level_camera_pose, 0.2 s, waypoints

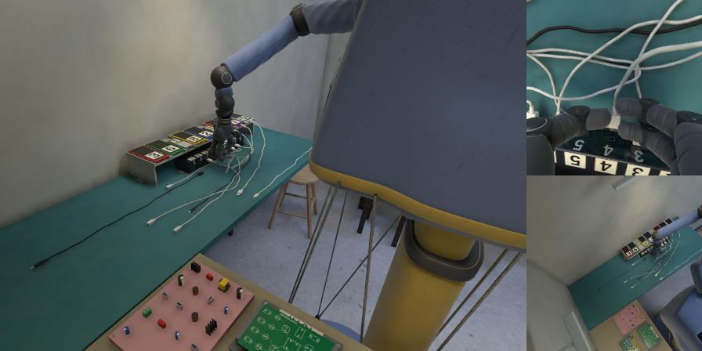R -153 587 1194, -7 99 16, -48 11 -87, 5, tips 0 -15 160, 15 10 160, -15 16 162. Base. Camera 629, 3 49 87, 100 -5 0
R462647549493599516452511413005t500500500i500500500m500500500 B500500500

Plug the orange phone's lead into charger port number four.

R460647550493598516452511413000t500514491i500490494m500486493
